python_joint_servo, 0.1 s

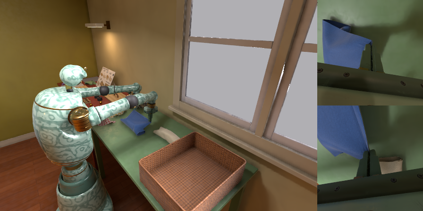R joints 107 2 -127 39 -82 98 -90, 618 -109 93, -14 -1 -99, 99 0 -14, 3. L joints 90 9 -73 40 120 -125 -16, 625 149 97, -15 1 -99, 99 1 -15, 1. Torso joints 283. Base. Camera -78 -1149 819, 55 72 -43, 80 -61 0
right.servo_j([1.867, 0.028, -2.220, 0.687, -1.430, 1.703, -1.573])
right.gripper.move(0.003)
left.servo_j([1.577, 0.154, -1.279, 0.691, 2.095, -2.183, -0.282])
left.gripper.move(0.001)
torso.move(0.283)
base.move(0.000, 0.000, 0.000)

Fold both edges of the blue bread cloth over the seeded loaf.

right.servo_j([1.831, 0.042, -2.210, 0.724, -1.446, 1.606, -1.501])
right.gripper.move(0.005)
left.servo_j([1.519, 0.179, -1.281, 0.748, 1.986, -2.071, -0.322])
left.gripper.move(0.000)
